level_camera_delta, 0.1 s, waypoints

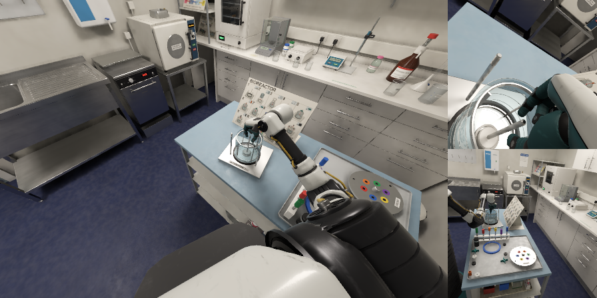R 129 538 526, -3 100 0, -59 -2 81, 15, tips 15 26 124, 15 68 125, 6 43 74, -10 40 66, -21 40 58. Base. Head -25 50. Camera 688, 0 77 64, 100 0 0

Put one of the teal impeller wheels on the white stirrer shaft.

R500485501500500500501t500500500i500500500m500500500r500500499l500500501 B500500501 E501500
